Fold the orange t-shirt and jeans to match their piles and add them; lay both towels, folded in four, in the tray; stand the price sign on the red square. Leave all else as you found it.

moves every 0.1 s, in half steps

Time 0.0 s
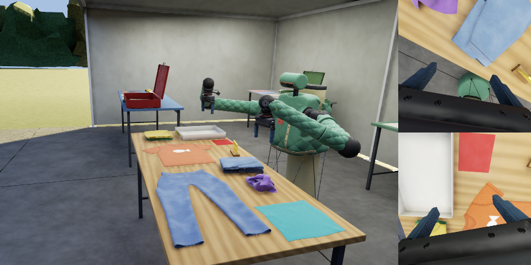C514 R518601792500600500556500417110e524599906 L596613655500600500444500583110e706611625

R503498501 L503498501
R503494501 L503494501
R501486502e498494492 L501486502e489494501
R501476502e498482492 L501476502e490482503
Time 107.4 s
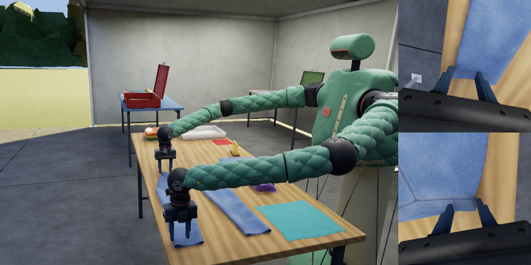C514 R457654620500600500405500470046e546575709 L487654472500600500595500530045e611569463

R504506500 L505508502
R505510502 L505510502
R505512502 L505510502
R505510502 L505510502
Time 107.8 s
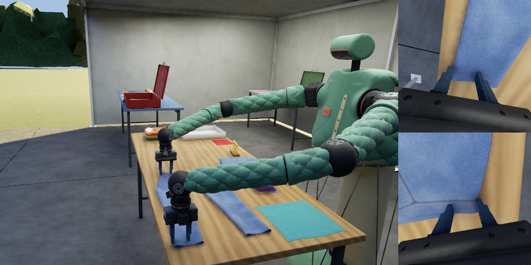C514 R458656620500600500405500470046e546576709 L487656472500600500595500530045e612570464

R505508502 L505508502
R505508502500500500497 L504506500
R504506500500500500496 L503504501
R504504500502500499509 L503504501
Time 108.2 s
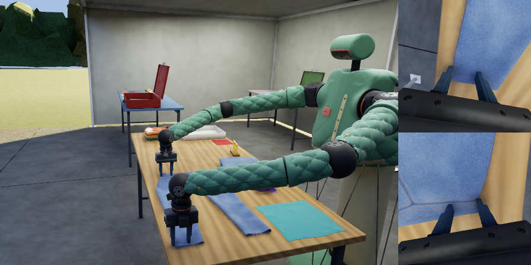C514 R458658620500600500405500470042e546577709 L487658472500600500595500530045e612571464

hold
R503504501
hold
hold
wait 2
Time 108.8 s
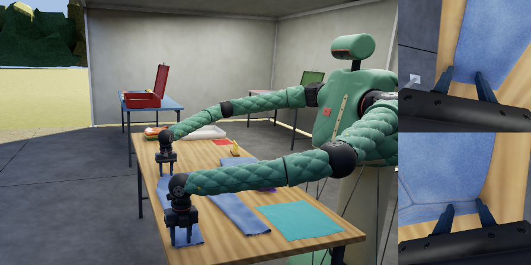C514 R458658620500600500405501470045e546577709 L487658472500600500595500530045e611572464

R505504502499500503495 L505502502500500500495
R507504501499500503490 L508502502500500500490
R508504502500500500490 L508502502
R508504502 L507502501499500503497
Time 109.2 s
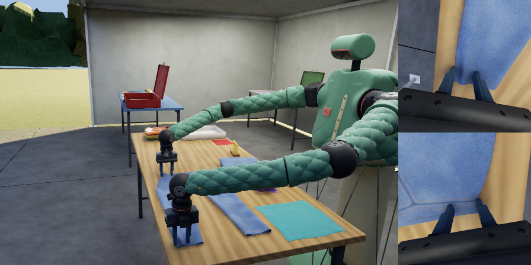C514 R459658620500600500405500470045e546577710 L488658472500600500595500530035e612571464

R508504502 L507502501
R508504502 L508502502500500500497
R508504502 L508502502
R508504502500500500490 L508502502500500500495
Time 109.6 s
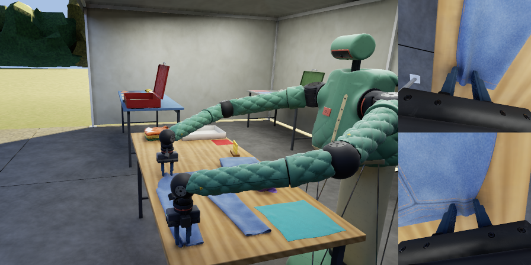C514 R460658620500600500405500470035e547577710 L489658473500600500595500530029e613571463

R508504502 L508502502
R508504502500500500495 L508502502500500500497
R509504504 L508502502
R509504504500500500496 L507502501500500500495
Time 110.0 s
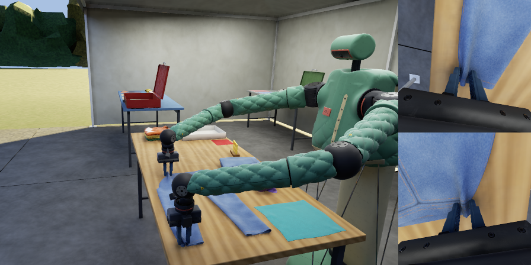C514 R461658620500600500405500469020e547577711 L490658473500600500595500530020e614571462

L507502501
R506504503500500500496 L508502502500500500497
R508504502 L510502501
R509504504500500500493 L510502501500500500494
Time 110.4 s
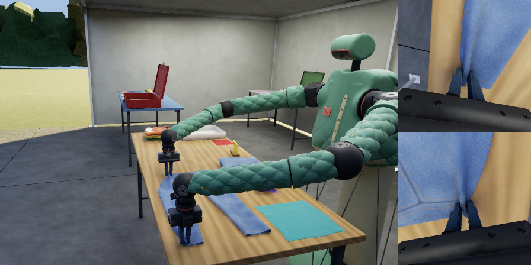C514 R461658621500600500405500469013e547577712 L491658473500600500595500530013e615571461

R511504503502500499493 L510502501500500500494
R512506505 L510504501
hold
R506506503
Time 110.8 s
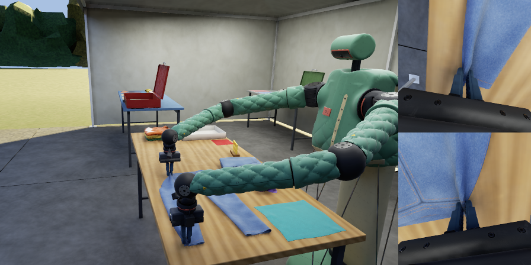C514 R463658621500600500405500469008e548577713 L492658474500600501595500530008e616571460

hold
hold
R506498503500500500500 L507492501498500501500e483500514
R508492502499500503500 L510480501
R509482504 L513462502499500503500
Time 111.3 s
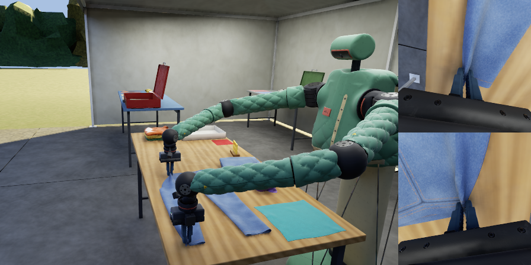C514 R463657621499600500405499469007e548577715 L493657474499600500595501530007e617569459

R512472505499502503500 L518450504498500505500
R515468506498502505500 L523448503498500505500
R515468506498500505500 L524450505498500504500
R512472505498500505500 L522454506498500505500
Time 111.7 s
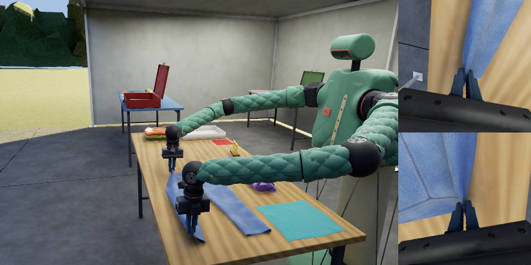C514 R466652622495600499405495470007e549574720 L497647475496600499595505530007e622565452

R512476505498500505500 L525458507498500505500e510484490
R516476505499500507500 L530460508498500505500
R520474507498500508500 L533456509498500508500
R523478508498500508500 L538458511498500508500
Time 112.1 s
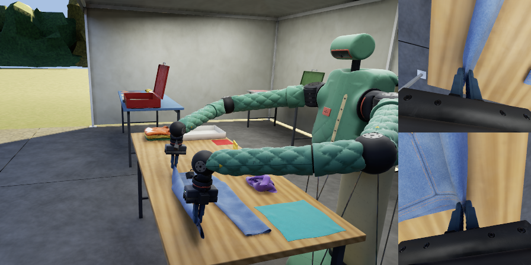C514 R469647623490599497405490470007e551572725 L502638477490599497595510530007e630560446

R523480508498500508500 L543462510498500508500
R523482508498500508500 L544468512498500508500
R525484507497500506500 L542474513498500505500
R526486509498500508500 L544480512498500508500
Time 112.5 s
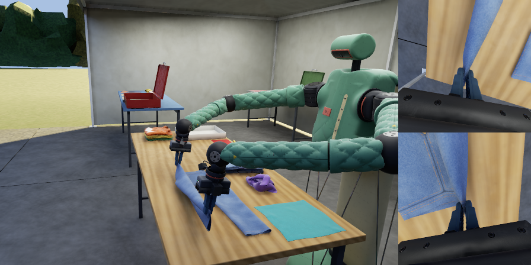C514 R474643625484599495406484470007e554571731 L511632479484599495594516530007e639557440

R524488510499500510500 L545486514496500509500e530498483
R526490509497500511500 L546490513496500509500e528496484
R528492509497500511500 L549490514497500511500e528498484
R530494508497500511500e510502517 L550492515497500511500
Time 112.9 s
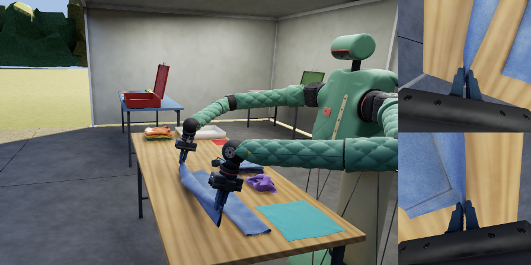C514 R479642626477597493408476471007e557571738 L521630483477597492592525530007e649555434

R528492509495500512500 L549494514497500511500
R528494509495500512500 L549498514497500511500
R526502510499500510500 L545504514497500511500
R526504509498500508500 L542512513498500508500
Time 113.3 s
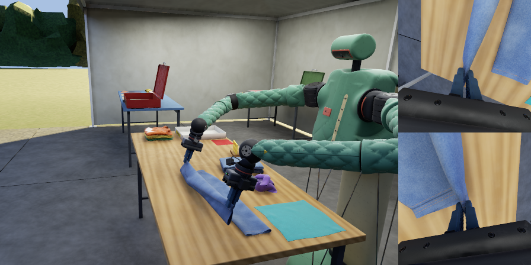C514 R484641628469595490410468472007e561570745 L530629485469595490590532529007e658556430

R526508509496500509500 L542520513498502508500
R526510510496500509500 L542526513498502508500
R526510509498500508500 L542528513496500509500
R524510510499500510500 L541530511496500509500
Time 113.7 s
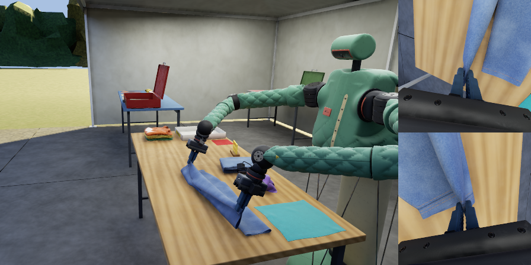C514 R490644630462592488412461472007e565572750 L540636489462592488588540527007e665559428

R523512508499500510500 L538528511498500508500
R525514507496500509500 L541530511498500508500
R522512506496500509500 L539528512499500510500
R521512509498500508500 L539528512498500508500e514512497
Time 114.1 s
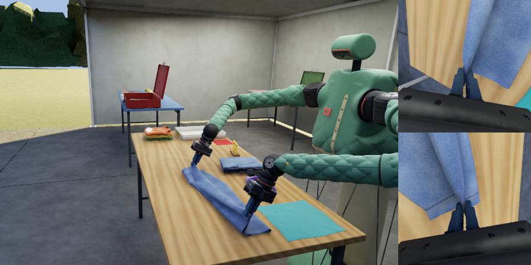C514 R495647631456589486415454473007e568574753 L548642491456589487585546527007e672563426

R520512507498500508500 L538528511496500509500
R520512507497500511500 L536526512496500509500
R520514507499500510500 L536530512498500508500
R517514506498500508500 L533526509498500508500
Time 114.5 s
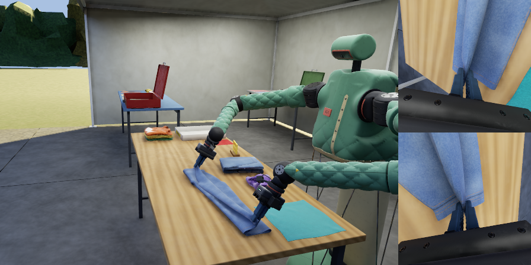C514 R499651633450585485419448474007e571576757 L556649494450585484581552526007e677566425

R514510504497500506500 L530524508498500505500
R509508504498500505500 L522518506498500505500
R508506502 L515512506
R505502502
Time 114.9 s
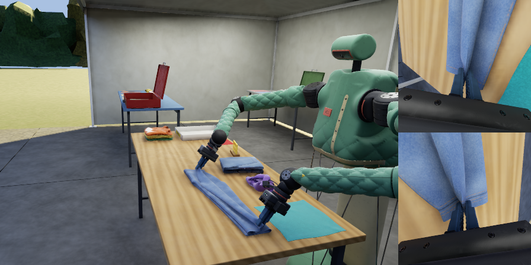C514 R501653633447583483421445474007e573578758 L561654495447583484579556525007e680569425

L504498502
hold
hold
R503496501498500501519 L502496499500500500519
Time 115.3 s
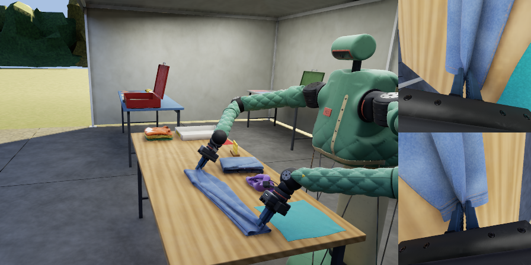C514 R501653633447583483421444474007e573578758 L561654495447583484579556525007e680569425

hold
hold
hold
hold
hold
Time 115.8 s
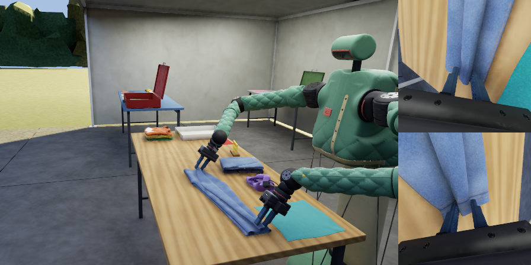C514 R501653633447583483421444475026e573578758 L561654495447583484579556525026e681569425

R512498505e497498495 L515498506
R526496509e503498501 L528498509
R536494512e507496508 L539496512
R540496514 L546494513
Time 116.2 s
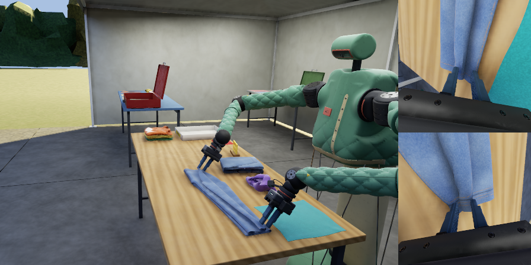C514 R507653635447583483421444475026e575577761 L567654497447583484579556525026e683568424

R535490513502502499500 L542490513
R528486509502500496500 L534486511502500495500
R522470506504500491500 L526470509503500489500
R516456505504500486500 L520456507503500489500
